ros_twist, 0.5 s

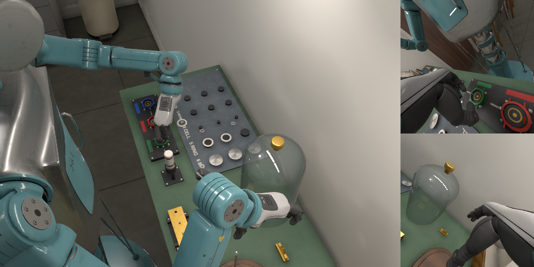R 478 -284 218, 0 0 -100, 100 0 0, 96, tips 15 -12 123, 21 106 124, 4 106 125. L 375 169 40, -2 1 -100, 51 86 0, 17, tips 17 -26 106, 17 -72 107, 7 -44 74. Base. Camera 261 -584 955, 18 61 -77, 94 -33 -4

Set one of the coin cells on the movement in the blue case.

right_twist: {linear: {x: 0.000, y: 0.000, z: 0.000}, angular: {x: 0.00, y: 0.00, z: 0.00}}
right_gripper: {position: 0.096}
right_thumb: {thumb_x: 0.000, thumb_y: 0.000, thumb_z: 0.000}
right_index: {index_x: 0.000, index_y: 0.000, index_z: 0.000}
right_middle: {middle_x: 0.000, middle_y: 0.000, middle_z: 0.000}
left_twist: {linear: {x: 0.066, y: 0.000, z: 0.003}, angular: {x: 0.01, y: -0.02, z: 1.03}}
left_gripper: {position: 0.011}
left_thumb: {thumb_x: 0.002, thumb_y: -0.001, thumb_z: 0.000}
left_index: {index_x: 0.003, index_y: 0.008, index_z: 0.000}
left_middle: {middle_x: -0.002, middle_y: 0.000, middle_z: 0.000}
cmd_vel: {linear: {x: 0.000, y: 0.000}, angular: {z: 0.000}}
